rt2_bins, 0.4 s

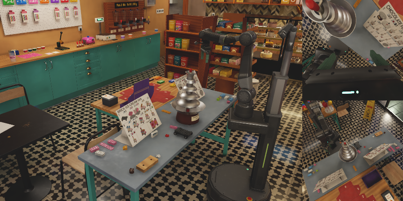R 427 -216 527, 0 0 -100, 43 -90 0, 110. Base. Camera 239 1969 1093, 27 -87 -41, -96 -29 0

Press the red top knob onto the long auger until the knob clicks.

1 128 128 128 128 128 128 0 128 128 128
